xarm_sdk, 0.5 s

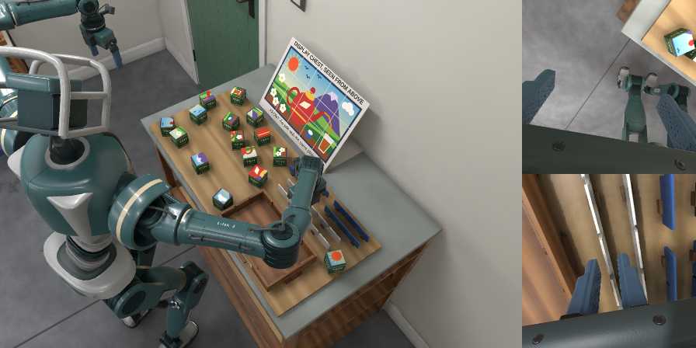R 439 -433 879, 1 0 -100, 94 -35 1, 20. L 414 358 1104, 0 0 -100, 0 -100 0, 110. Base. Camera -205 -731 2011, 48 35 -81, 59 -81 0
right.set_servo_cartesian([439.4, -433.1, 879.3, 179.7, 0.0, 69.3])
right.set_gripper_position(153)
left.set_servo_cartesian([413.6, 358.2, 1104.1, 180.0, 0.0, 0.0])
left.set_gripper_position(850)
base.move(0.0, 0.0, 0.0)

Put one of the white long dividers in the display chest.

right.set_servo_cartesian([434.8, -434.6, 839.8, 180.4, 0.1, 69.3])
left.set_servo_cartesian([413.6, 358.1, 1104.2, 180.0, 0.0, 0.0])
base.move(-0.2, 0.0, 0.0)
